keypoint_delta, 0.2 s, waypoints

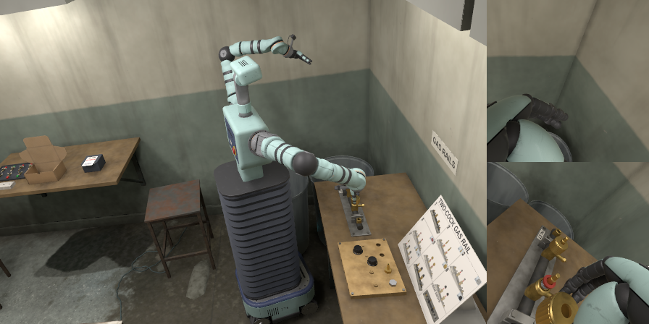R 332 1139 1388, 0 100 -1, 33 1 94, 31, tips 13 16 104, 18 60 105, 3 60 105. L 245 689 2017, 76 53 -37, -20 -36 -91, 81, tips 13 10 103, 18 -89 104, 3 -89 105. Base. Camera 1287, -8 53 85, 99 16 0

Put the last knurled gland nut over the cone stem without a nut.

R507502540512500514492499489t502526493i499483495m500492497 L500501501500499499500499499 B500500500
